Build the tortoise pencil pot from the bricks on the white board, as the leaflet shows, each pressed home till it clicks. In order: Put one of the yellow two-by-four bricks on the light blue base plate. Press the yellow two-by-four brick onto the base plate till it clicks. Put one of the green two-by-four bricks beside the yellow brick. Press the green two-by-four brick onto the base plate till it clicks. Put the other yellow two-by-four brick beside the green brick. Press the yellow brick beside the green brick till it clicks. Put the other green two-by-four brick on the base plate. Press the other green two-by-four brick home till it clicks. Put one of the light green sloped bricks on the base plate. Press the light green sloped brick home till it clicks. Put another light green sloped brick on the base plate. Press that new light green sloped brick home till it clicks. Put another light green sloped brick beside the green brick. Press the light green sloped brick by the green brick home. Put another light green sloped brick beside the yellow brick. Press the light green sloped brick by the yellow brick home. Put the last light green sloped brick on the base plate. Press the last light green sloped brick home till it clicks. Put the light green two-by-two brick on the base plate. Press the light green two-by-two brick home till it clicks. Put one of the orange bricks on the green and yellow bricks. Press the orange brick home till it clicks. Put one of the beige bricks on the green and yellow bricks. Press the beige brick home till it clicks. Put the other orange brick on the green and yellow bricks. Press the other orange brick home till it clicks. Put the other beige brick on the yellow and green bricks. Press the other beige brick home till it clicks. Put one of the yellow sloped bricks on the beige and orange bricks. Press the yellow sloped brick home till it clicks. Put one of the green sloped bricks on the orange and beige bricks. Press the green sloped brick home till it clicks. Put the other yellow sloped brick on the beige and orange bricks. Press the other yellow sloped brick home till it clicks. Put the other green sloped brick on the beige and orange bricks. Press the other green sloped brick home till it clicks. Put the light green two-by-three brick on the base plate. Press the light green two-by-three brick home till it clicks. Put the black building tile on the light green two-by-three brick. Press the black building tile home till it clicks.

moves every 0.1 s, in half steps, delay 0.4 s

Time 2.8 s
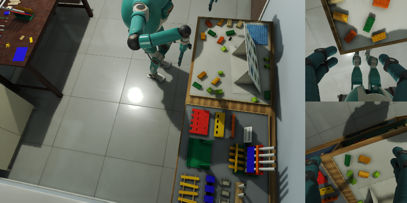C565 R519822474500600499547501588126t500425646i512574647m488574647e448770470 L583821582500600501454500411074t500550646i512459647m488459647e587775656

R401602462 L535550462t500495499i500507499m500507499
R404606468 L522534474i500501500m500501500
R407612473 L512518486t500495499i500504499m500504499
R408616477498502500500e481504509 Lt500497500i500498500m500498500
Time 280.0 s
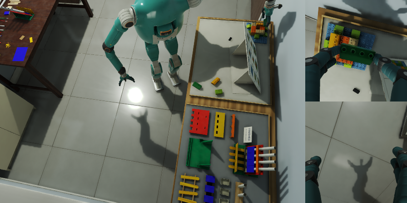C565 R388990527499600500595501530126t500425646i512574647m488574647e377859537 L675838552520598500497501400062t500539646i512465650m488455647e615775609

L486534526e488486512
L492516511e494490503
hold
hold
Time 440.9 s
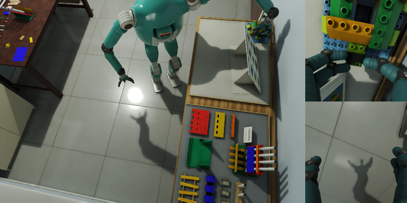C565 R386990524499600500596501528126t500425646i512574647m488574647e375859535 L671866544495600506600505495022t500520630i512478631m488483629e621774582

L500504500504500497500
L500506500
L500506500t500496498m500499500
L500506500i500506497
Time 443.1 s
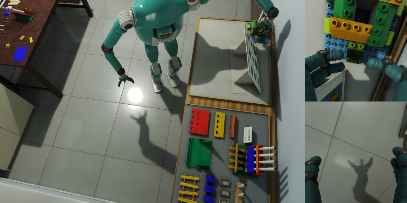C565 R386990524499600500596501528126t500425646i512574647m488574647e375859535 L672862544499599511600502496037t500527629i512473630m488474630e620773583

L482500503497500505500t500507502i500492504m500492504
L465500507491500507500t500510509i500483515m500483516
L451500509487500510500t500519515m500484514
L449498510488500512500t500515513
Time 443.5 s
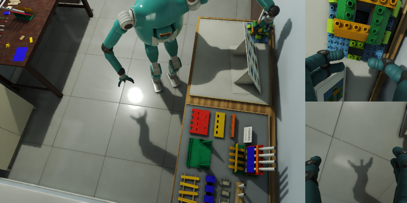C565 R386990524499600500596501528126t500425646i512574647m488574647e375859535 L672860544499599511600502496037t500528629i512473630m488473630e620773584

L461496508489500510500i500493504m500493504e487494536
L476498504e494502525
L490506501
L498514500500500502500t500501499
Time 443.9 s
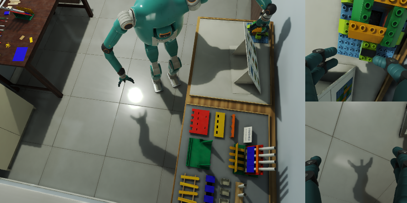C565 R386990524499600500596501528126t500425646i512574647m488574647e375859535 L663859546493600504600507496067t500542641i512457644m488457644e618771589

L500518500t500501500
L500518500
L500516500
L500516500
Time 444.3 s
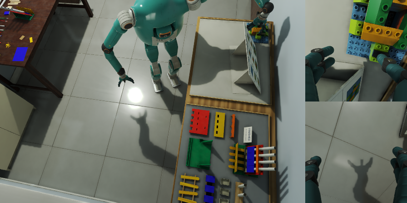C565 R386990524499600500596501528126t500425646i512574647m488574647e376859535 L659860546490599501599510495079t500548645i512452647m488452647e617770595

L500516500500500502500t500502501
hold
hold
L500518500t500503501
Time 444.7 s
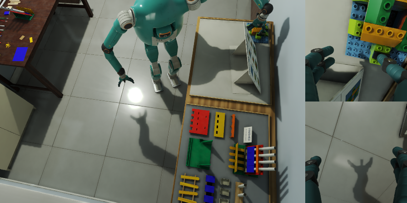C565 R386991524499600500596501528126t500425646i512574647m488574647e376859535 L659862546491600500599509496079t500548645i512452647m488452647e617771594

L500520500t500504501
hold
Lt500505501
Lt500506501
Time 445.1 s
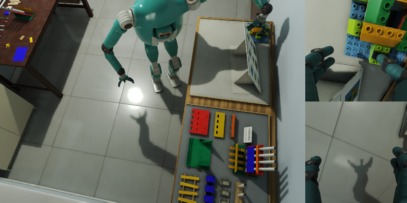C565 R386991524499600500596501528126t500425646i512574647m488574647e376859535 L659862546492600500600508496078t500547645i512452647m488452647e617771594

hold
Lt500511500i500496500m500496500
L498506500t500522499i500488500m500488500
L498492502t500526498i500486500m500486500
L500474502t500524497
L498456502t500507499
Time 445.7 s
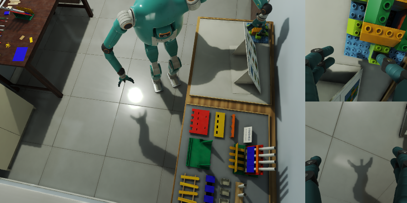C565 R386991524499600500596500528126t500425646i512574647m488574647e376859535 L659862546493600500600507496078t500547645i512452647m488452647e617771594

L495448505500496502500t500496501
L493446509500490498500t500491502
L486436516499484496500
L476426528501478494500e468490557
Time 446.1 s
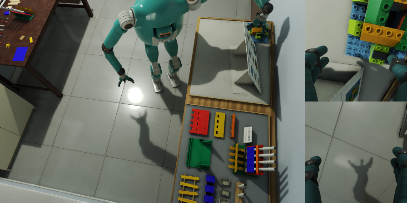C565 R386990524499600500596501528126t500425646i512574647m488574647e376859535 L659860546491600501599509496114t500570644i512439647m488439647e616770595

L467424535501472494500
L463428540501470494500
L462436542501474494500
L461446540501478494500
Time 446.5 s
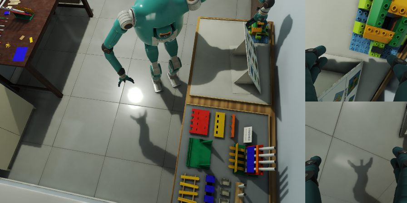C565 R386990524499600500596501528126t500425646i512574647m488574647e376859535 L658847548492600500600508502111t500565645i512438647m488438647e613768601

L468462531502486498500e467496537
L479474521502492500500
L490488512
hold
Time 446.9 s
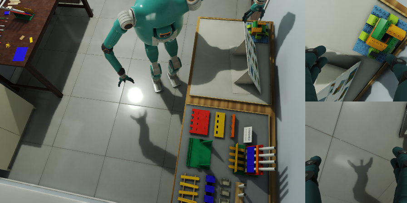C565 R386990524499600500596501528126t500425646i512574647m488574647e375859535 L650832556498600499597502523110t500565646i512438647m488438647e604765615

L500500500500500500500
hold
hold
hold
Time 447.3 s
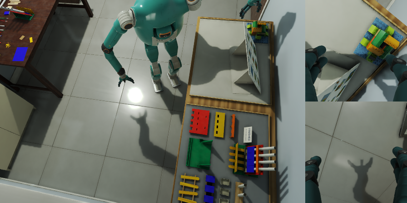C565 R386990524499600500596501528126t500425646i512574647m488574647e375859535 L645825562500600500595500530110t500565646i512438647m488438647e598764620

hold
hold
hold
hold
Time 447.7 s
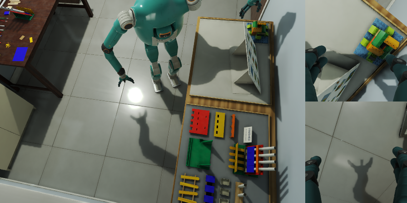C565 R386990524499600500596501528126t500425646i512574647m488574647e375859535 L645825562500600500595500530110t500565646i512438647m488438647e598764620

hold
hold
hold
hold
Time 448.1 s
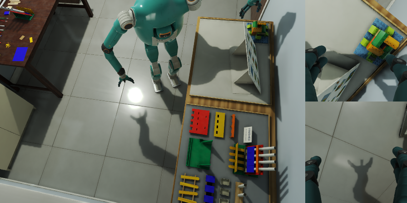C565 R386990524499600500596501528126t500425646i512574647m488574647e375859535 L645825562500600500595500530110t500565646i512438647m488438647e598764620

done
